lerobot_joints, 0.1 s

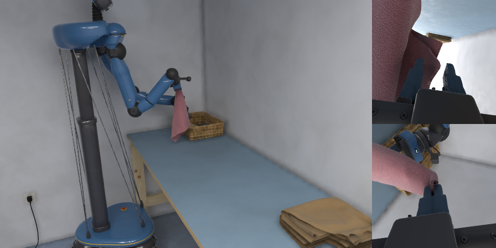R joints 27 7 131 64 -109 -151, 469 -204 422, 46 72 -53, 6 57 82, 3. L joints -20 24 57 70 -70 88, 532 -155 200, -3 -93 -37, 100 -3 0, 33. Torso joints 843. Base. Camera -343 -2194 788, 38 88 -28, 91 -41 -5
{"right_j1.pos": 27.4, "right_j2.pos": 6.8, "right_j3.pos": 130.6, "right_j4.pos": 64.0, "right_j5.pos": -109.5, "right_j6.pos": -150.6, "right_grip.pos": 3, "left_j1.pos": -19.6, "left_j2.pos": 23.5, "left_j3.pos": 57.3, "left_j4.pos": 70.3, "left_j5.pos": -70.0, "left_j6.pos": 87.7, "left_grip.pos": 35, "t1.pos": 842.6, "forward.pos": 0.0, "left.pos": 0.0, "turn_left.pos": 0.0}

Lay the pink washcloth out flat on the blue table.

{"right_j1.pos": 27.4, "right_j2.pos": 6.8, "right_j3.pos": 130.6, "right_j4.pos": 64.1, "right_j5.pos": -109.5, "right_j6.pos": -150.7, "right_grip.pos": 0, "left_j1.pos": -20.0, "left_j2.pos": 23.6, "left_j3.pos": 57.1, "left_j4.pos": 70.3, "left_j5.pos": -69.5, "left_j6.pos": 87.6, "left_grip.pos": 35, "t1.pos": 842.6, "forward.pos": 0.0, "left.pos": 0.1, "turn_left.pos": 0.0}
